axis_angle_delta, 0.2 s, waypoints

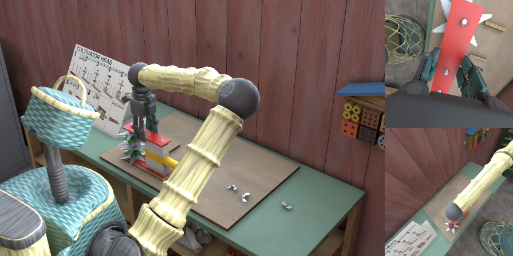R 565 158 166, -1 -1 -100, 100 -8 -1, 48. Camera -588 -949 1194, 67 52 -54, 60 -80 -3

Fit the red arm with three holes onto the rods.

position: 0.0 0.0 0.1; rotation: 0.95 -0.20 0.23 0.4; gripper: 3.8
